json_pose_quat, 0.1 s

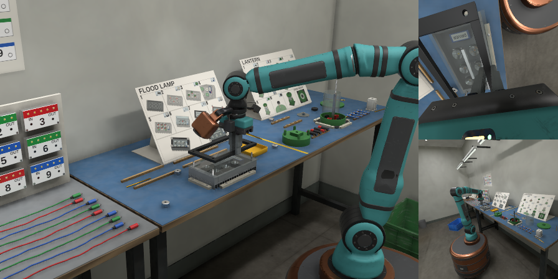R 432 248 109, -1 0 -100, -100 2 1, 13. Base. Camera -512 1446 730, 62 -70 -36, -75 -66 1
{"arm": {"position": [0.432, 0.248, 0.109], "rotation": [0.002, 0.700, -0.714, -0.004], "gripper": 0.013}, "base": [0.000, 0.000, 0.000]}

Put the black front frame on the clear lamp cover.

{"arm": {"position": [0.432, 0.248, 0.102], "rotation": [0.003, 0.697, -0.717, -0.004], "gripper": 0.000}}
